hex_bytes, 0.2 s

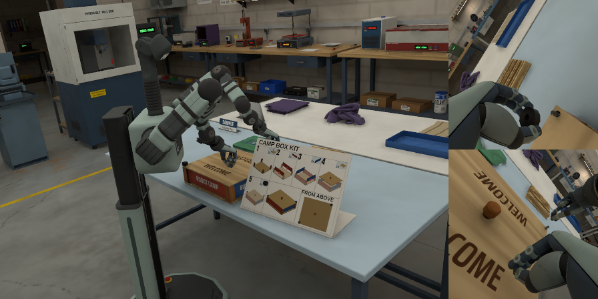R -47 680 1660, 0 100 1, 86 -1 52, 0, tips 10 37 101, 21 39 104, 5 44 106, -9 35 51. L 157 664 1752, 0 100 0, -89 0 -45, 21, tips 12 -22 104, 21 -56 106, 4 -55 105, -8 -36 47. Base. Camera 1613, -3 34 94, 99 10 0

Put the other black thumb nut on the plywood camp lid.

8457EF7FD8087F77D9FF7800800800800800800800800800800800800800800800800800800EBC8008008008008008008008008008008008008337FD7DF
